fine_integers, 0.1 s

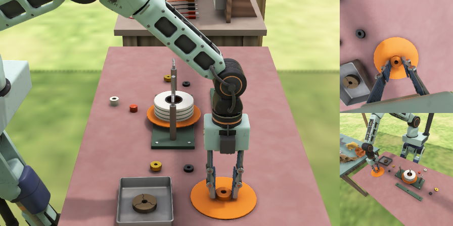R 609 -84 32, 1 0 -100, 100 6 1, 37. Base. Camera 570 -1074 805, -7 86 -50, 100 8 -1
60911,-8417,3185,21462,22815,53,3742,0,0,0

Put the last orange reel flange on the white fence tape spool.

60918,-8414,3535,21472,22812,58,6,-9,-7,0
